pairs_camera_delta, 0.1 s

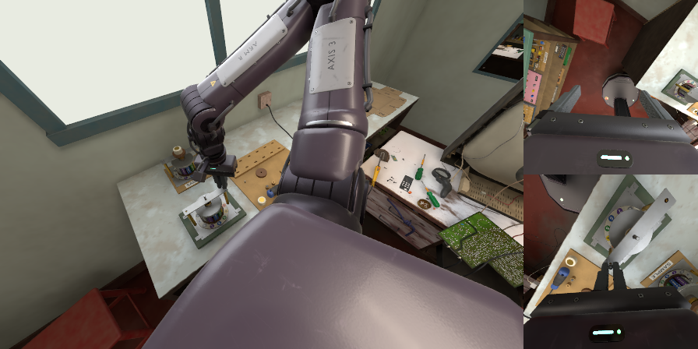R -131 33 581, 0 64 77, -99 -10 8, 8. L -474 207 187, 0 64 77, 45 -69 57, 110. Base. Head -63 50. Camera 613, 0 -64 -77

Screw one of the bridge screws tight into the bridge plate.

R: position x=+0 y=+1 z=+2 grip=-7 | L: position x=+0 y=+0 z=+0 rotation rx=+0.1 ry=+0.0 rz=+0.0 | base forward=+0 left=+0 turn_left=+0.0 | head pan=+0.1 tilt=+0.0
